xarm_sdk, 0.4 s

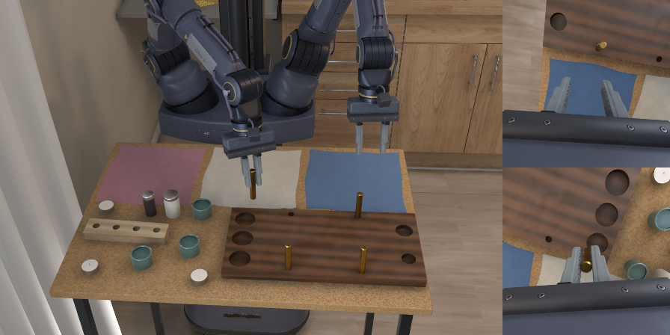R 534 92 140, 24 9 -97, 37 -93 0, 13. L 447 362 177, 26 2 -97, 8 -100 0, 43. Base. Camera 1626 215 1026, -79 -9 -61, -9 100 -3
right.set_servo_cartesian([533.7, 91.9, 139.9, 179.9, -14.7, 22.0])
right.set_gripper_position(104)
left.set_servo_cartesian([447.3, 361.8, 176.9, -179.8, -14.9, 4.8])
left.set_gripper_position(331)
base.move(0.0, 0.0, 0.0)

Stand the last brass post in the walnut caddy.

right.set_servo_cartesian([522.9, 168.8, 135.8, 179.5, -14.9, 28.5])
right.set_gripper_position(64)
left.set_servo_cartesian([447.3, 362.0, 176.7, -179.9, -14.8, 4.6])
base.move(0.1, 0.0, 0.0)
